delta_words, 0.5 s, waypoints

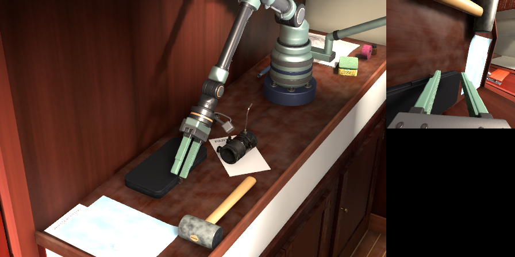R -41 969 1373, -38 74 -56, -40 -67 -62, 44. Camera 1909, 0 52 85, 100 1 0

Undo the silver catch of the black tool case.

R right 9 down 12 near 5 tipaway 0 open 1
